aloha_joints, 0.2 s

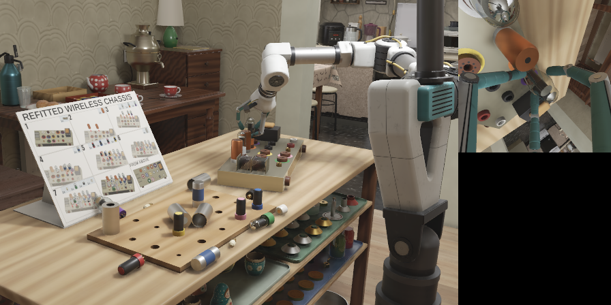R joints 109 48 -101 95 -122 79 -99, 730 -292 112, 56 -31 -77, 67 -38 64, 39, tips 0 -22 198, 25 14 199, -24 14 199. Torso joints 251. Base. Camera -419 1091 548, 64 -71 -28, -74 -68 3
[1.906, 0.837, -1.763, 1.662, -2.124, 1.375, -1.729, 0.23, 0.000, -0.022, 0.198, 0.025, 0.014, 0.199, -0.024, 0.014, 0.199, 0.251, 0.000, 0.000, 0.000]

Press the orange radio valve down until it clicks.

[1.906, 0.836, -1.762, 1.662, -2.124, 1.375, -1.729, 0.31, 0.000, -0.032, 0.199, 0.030, 0.018, 0.199, -0.030, 0.018, 0.199, 0.251, 0.000, 0.000, 0.000]
